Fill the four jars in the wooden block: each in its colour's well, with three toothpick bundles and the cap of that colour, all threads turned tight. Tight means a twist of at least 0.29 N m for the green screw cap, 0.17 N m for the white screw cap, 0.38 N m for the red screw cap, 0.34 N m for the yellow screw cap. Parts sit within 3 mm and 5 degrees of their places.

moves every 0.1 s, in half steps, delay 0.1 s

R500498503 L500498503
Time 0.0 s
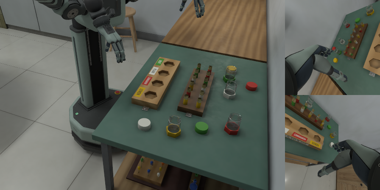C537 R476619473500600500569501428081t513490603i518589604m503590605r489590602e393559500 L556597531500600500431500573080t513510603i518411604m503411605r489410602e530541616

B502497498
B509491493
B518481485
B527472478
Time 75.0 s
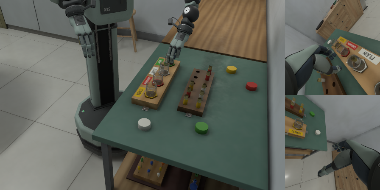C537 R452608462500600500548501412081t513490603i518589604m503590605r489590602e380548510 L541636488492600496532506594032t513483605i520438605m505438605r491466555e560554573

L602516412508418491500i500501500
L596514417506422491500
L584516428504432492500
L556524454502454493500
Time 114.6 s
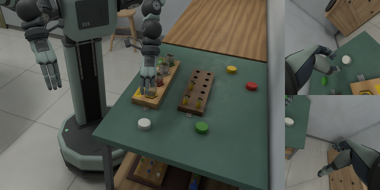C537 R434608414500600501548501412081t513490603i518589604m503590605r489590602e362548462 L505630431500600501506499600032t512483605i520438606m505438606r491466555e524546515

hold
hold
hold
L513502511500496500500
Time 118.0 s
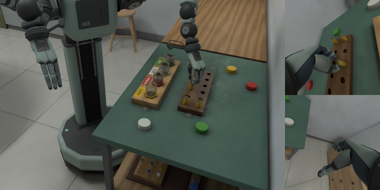C537 R435608415500600501548501412081t513490603i518589604m503590605r489590602e362548462 L556647470500600501461499592019t512477605i520445606m505445606r491466555e551553546

L500506503t500496500i500506500m500506500
Lt500496500i500506500m500506500
L498502501t500495500i500507500m500506500
Lt500498499i499502499m500501499
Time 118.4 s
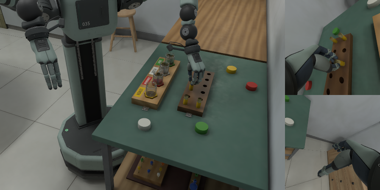C537 R435608415500600500548501412081t513490603i518589604m503590605r489590602e362548462 L556649470500600501461499592010t512475605i521452607m505452606r491466555e551553546

L500498503t501494498i499503498m500502498r500500499
L500480503t501494498i499502498r500500498
L497458502r500500497
L486436498500508500500
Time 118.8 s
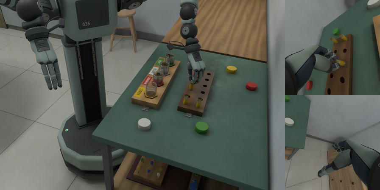C537 R435608415500600501548501412081t513490603i518589604m503590605r489590602e362548462 L556645470500600501461499592010t513474604i520451605m505451605r491466553e550551548

L467422492500522500500
L438420483500544500500t500496499r500499499
L409428475500562500500
L389452467500576500500
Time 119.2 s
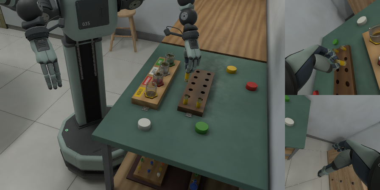C537 R435608415500600500548501412081t513490603i518589604m503590605r489590602e362548462 L544629467500600501489499599010t513474604i520451605m505451605r491466552e545544551

L380474465501584502500e487498462
L378494466501586502500e487508442
L385502468500582500500e483508433
L409504475500562500500
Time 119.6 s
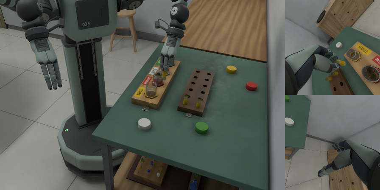C537 R435608415500600501548501412081t513490603i518589604m503590605r489590602e362548462 L520626459501600502548498588010t513474604i520451605m505451605r491465552e542544541

L439502485498540501500
L469500495498520501500
L491500502
hold
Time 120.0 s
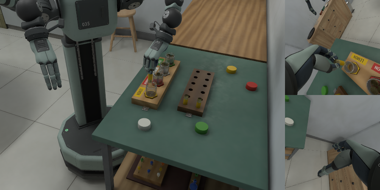C537 R434608415500600501548501412081t513490603i518589604m503590605r489590602e361548462 L511627457501600501564499577010t513474604i520451605m505451605r491465552e540544536

hold
hold
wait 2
L502498503
hold
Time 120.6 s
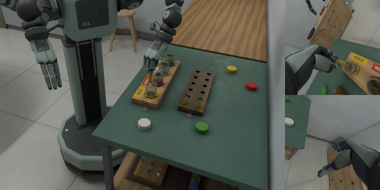C537 R435608415500600501548501412081t513490603i518589604m503590605r489590602e361548462 L512627457500600501563499577010t513474604i520451605m505451605r491465552e540544536

hold
hold
L497510502501500494500
L496520501503500490500
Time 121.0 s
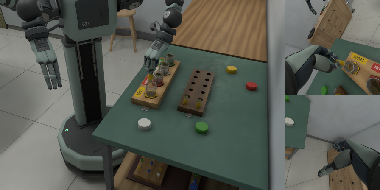C537 R435608415500600501548501412081t513490603i518589604m503590605r489590602e362548462 L512628457502600501563498577010t513474604i520451605m505451605r491465552e540544535

L496532501504500492500
L498540501500500497500
L502544503495500504500
L505542506493500510500
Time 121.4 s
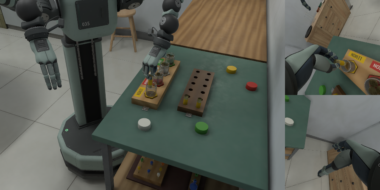C537 R434608414500600501548501412081t513490603i518589604m503590605r489590602e362548462 L511636457504600502563496577010t513474604i520451605m505451605r491465552e540547531

L504534509491500512500
L504522509490500510500
L504510505
hold
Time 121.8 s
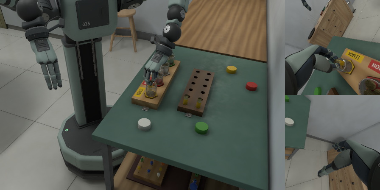C537 R435608415500600501548501412081t513490603i518589604m503590605r489590602e361548462 L512641458498600496563505577010t513474604i520451605m505451605r491465552e545552533

hold
hold
hold
L498498501501500502500t500496499i500502500m500501500
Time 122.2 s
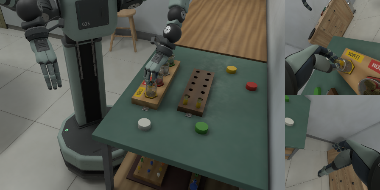C537 R435608415500600501548501412081t513490603i518589604m503590605r489590602e361548462 L512641457498600496563504577010t513474604i520451605m505451605r491465552e544552533

Lt500499500i500501500
Lt500501500i500500499m500499500
Li500499500
Lt500501500m500499500
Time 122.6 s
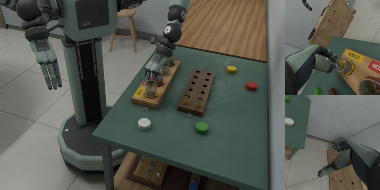C537 R435608415500600501548501412081t513490603i518589604m503590605r489590602e361548462 L512641457497600497563504577013t512476605i521450605m505450605r491465552e544552532

Lt500501500i500498500m500499500
L500496503t500503500i500497500m500497500
L500490503t500506500i500492500m500492500r500500502
L503478500500498500500t500508500i499490500m500489500r500501503
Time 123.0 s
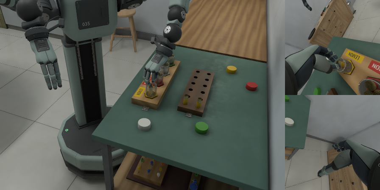C537 R435608415500600501548501412081t513490603i518589604m503590605r489590602e362548462 L512640457497600497563504577019t512479605i521446606m505446605r491465552e544552533

L510468497500492500500t500505500
L537478490503474500500r500500502
L567496480503454500500r500500501
L599510469504434499500
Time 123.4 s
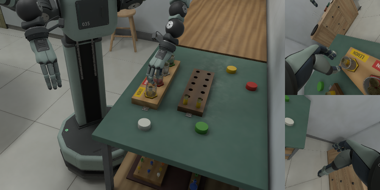C537 R434608415500600500548501412081t513490603i518589604m503590605r489590602e361548462 L519636455497600498548503588032t512484605i520439605m505438606r491466555e544550535

L616516465506422498500e506518488
L614518466506422498500
L600518471503432498500
L565524480503454498500
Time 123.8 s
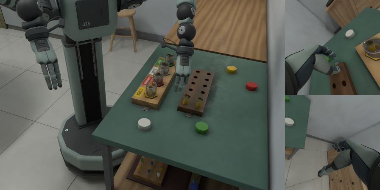C537 R435608415500600501548501412081t513490603i518589604m503590605r489590602e362548462 L543640448499600501496499600033t512484605i520438605m505438606r491466555e545553532

L530530490502478499500
L509520498
L502506503499498498500
hold
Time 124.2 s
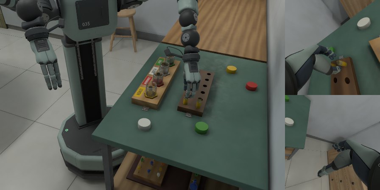C537 R435608415500600501548501412081t513490603i518589604m503590605r489590602e361548462 L547645446499600501486498599033t512484605i520438605m505438606r491466555e545556529

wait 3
L498500501
hold
L497498502
hold
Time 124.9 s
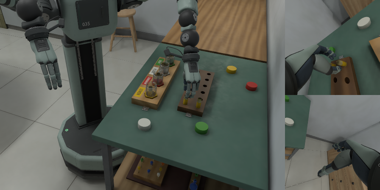C537 R435608415500600501548501412081t513490603i518589604m503590605r489590602e361548462 L547645446499600501486499599033t512484605i520438605m505438606r491466555e545556529

L498498501
hold
L501502502t501495500i500504500m500504500
L501508502t501494500i500505500m500506500
L501512502499500498500t500494500i500505500
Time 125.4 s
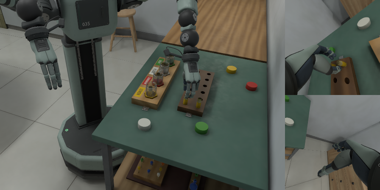C537 R435608415500600501548501412081t513490603i518589604m503590605r489590602e361548462 L547645446499600501486499599028t512481605i520440605m505440606r491466555e545556529

L501514502t500495500i500505500m500506500
L500512503t500496500i500505500m500506500
L500508503t500496500i500506500m500506500
L500504503t500495500i500506500m500506500
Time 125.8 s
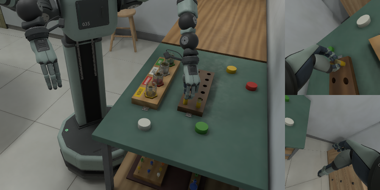C537 R435608415500600501548501412081t513490603i518589604m503590605r489590602e361548462 L547648446500600501486499599015t513475605i520447606m505448606r491466555e545558528

L500502503t500495500i500506500m500506500
Lt500499499i500502499m500501499
L500502503t500495498i500502499m500502498r500500499
L500492503t500494498r500500498
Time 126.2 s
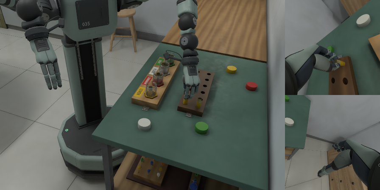C537 R435608415500600500548501412081t513490603i518589604m503590605r489590602e361548462 L547648446500600501486499599011t513475605i520451606m505451606r491466555e545558528

L501470502r500500497
L492440506
L472412513
L443406524500496500500
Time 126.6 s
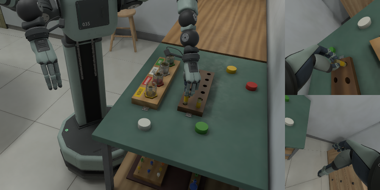C537 R435608414500600501548501412081t513490603i518589604m503590605r489590602e361548462 L546640447500600501486499599010t513473604i520450606m505450605r491466552e543551532

L416420537500494500500
L397448546500494500500i499502499r500499499
L388478550500492500500e464460509
L400498544e466472495
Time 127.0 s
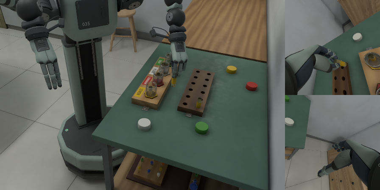C537 R434608415500600501548501412081t513490603i518589604m503590605r489590602e362548462 L528626454500600500482500598010t513473604i520451605m505450605r491466551e536539537

L428506533501496502500e472482489
L460504520501496502500e482490489
L483502510e492498493
L495498504500500500500
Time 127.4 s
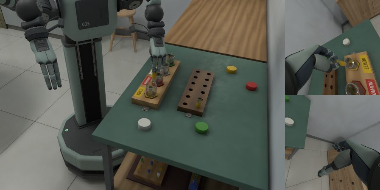C537 R434608415500600501548501412081t513490603i518589604m503590605r489590602e362548462 L514627460500600501478499598010t513473604i520450605m505450605r491465551e531536536

hold
hold
hold
L503508500499500498500
L503520500
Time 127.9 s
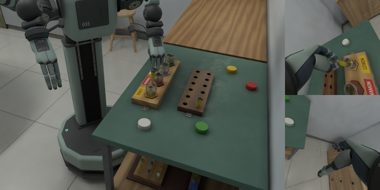C537 R434608415500600501548501412081t513490603i518589604m503590605r489590602e362548462 L514627460500600501478500598010t513473604i520450605m505450605r491465551e531537535

L501532502500500497500
L500538500500494497500
L498534501500466500500
L500524503498436501500
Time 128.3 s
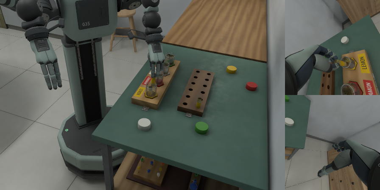C537 R435608415500600501548501412081t513490603i518589604m503590605r489590602e362548462 L515635460501600501469499595010t513473604i520450605m505450605r491465551e529539528

L498518501500420500500
L498518501500414500500
L498518501499414498500
L501518502499420498500t501495499
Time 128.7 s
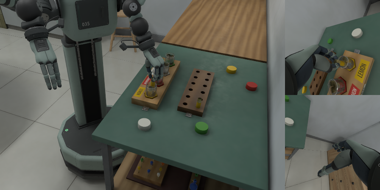C537 R434608415500600501548501412081t513490603i518589604m503590605r489590602e362548462 L514639460501600502421500561010t513473604i520450605m505450605r491465551e511540514

L499512498497450500500
L498504497498486501500
L499500498500530500500e524498509
L501498502500562500500
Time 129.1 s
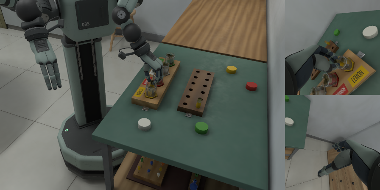C537 R434608414500600501548501412081t513490603i518589604m503590605r489590602e362548462 L514640458501600501413500550010t513473605i520450605m505450605r491465551e508542510

L501498504500578500500
L498498504500582500500
L498498504500582500500
L500498503500582500500
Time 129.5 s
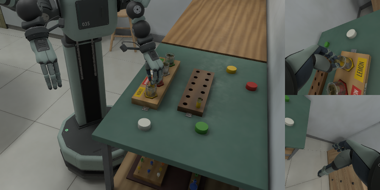C537 R435608415500600501548501412081t513490603i518589604m503590605r489590602e362548462 L514640459502600501455500589010t513473605i520450605m505450605r491465551e523540521

L500500503500582500500
L500500503500576500500
L500498503498548501500
L500498503500520500500
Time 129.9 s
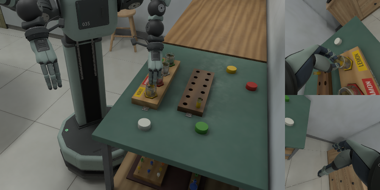C537 R435608415500600501548501412081t513490603i518589604m503590605r489590602e361548462 L514640459502600500503500600010t513473605i520450605m505450605r491465551e537544530

L498498504504504502500
L496496505505500504500
L496498505505500504500
L499504506505500504500
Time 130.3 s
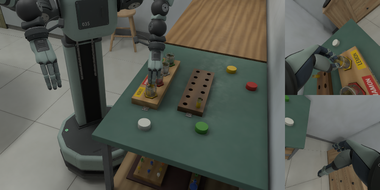C537 R434608415500600501548501412081t513490603i518589604m503590605r489590602e361548462 L513640460500600503505497600010t513473605i520450605m505450605r491465551e537544531

hold
hold
hold
L498498504500498500500t500497499m500502499
L496498505t500499500i500501500m500501500
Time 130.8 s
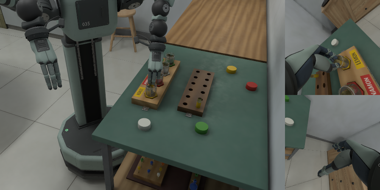C537 R435608415500600501548501412081t513490603i518589604m503590605r489590602e362548462 L513641460499600505505495600010t513473605i520450605m505450605r491465551e537545531

Lt500501500i500499500m500499500
hold
Lt500501500i500499500m500499500
Lt500501500i500498500m500499500
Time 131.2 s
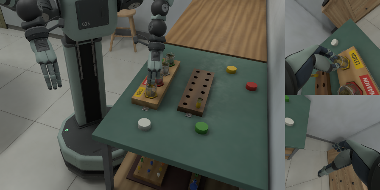C537 R435608415500600501548501412081t513490603i518589604m503590605r489590602e362548462 L512641460499600505504495600013t513475605i520449605m505449605r491465551e537544530

L501496502t500503500i500497500m500497500
L501492502t500506500i500493500m500492500r500500502e505504504
L503478500t500508500i500490500m500490500r500501503
L510470497498498501500t500506500r500501503
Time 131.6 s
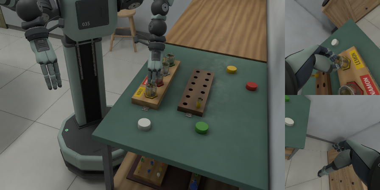C537 R434608415500600501548501412081t513490603i518589604m503590605r489590602e362548462 L513640460499600505504495600022t513479605i520444605m505444605r491465552e537544532

L539478486497490500500t500503500i500496500
L571494475499484498500r500500501
L597506463499478498500r500500501
L611510458499476498500
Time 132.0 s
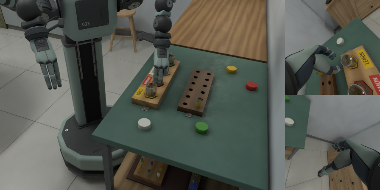C537 R434608415500600500548501412081t513490603i518589604m503590605r489590602e362548462 L523636456499600504496496600032t513483605i520438605m505438605r491466555e539545533

L618512458498474497500
L615510457496474498500
L608510461496476498500
L596514464496478498500
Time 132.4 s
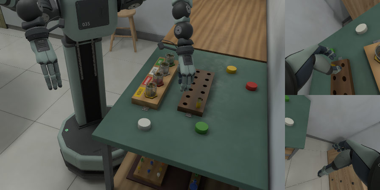C537 R435608415500600500548501412081t513490603i518589604m503590605r489590602e361548462 L547639446499600502477498597032t513483605i520438605m505438605r491466555e542552529

L562522477499486498500
L530528490499494498500
L509518498499498498500
L501506502
